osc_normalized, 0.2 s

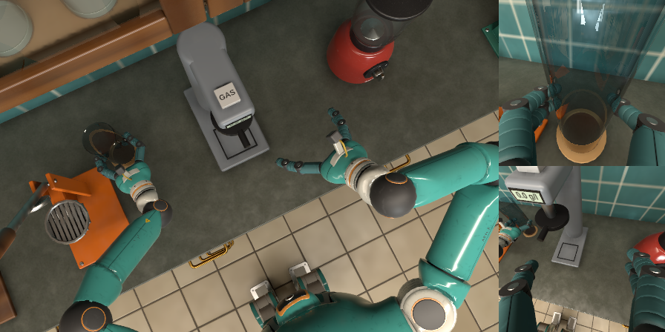R 479 -166 1210, 69 18 -70, 26 -97 0, 126, tips 0 -75 145, 12 74 146, -12 74 147. L 715 252 972, 93 19 -31, 21 -98 1, 67, tips 0 46 146, 12 -38 147, -12 -38 147. Camera 376 21 2043, 13 -6 -99, -44 -90 0

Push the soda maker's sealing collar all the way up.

[0.000, 0.000, 0.000, 0.000, 0.000, 0.000, -1.00, 0.000, 0.000, 0.000, 0.000, 0.000, 0.000, 0.000, 0.000, 0.000, -0.005, 0.000, 0.002, 0.000, 0.000, 0.000, 0.08, 0.000, 0.106, 0.011, 0.000, -0.098, 0.020, 0.000, -0.099, 0.020]
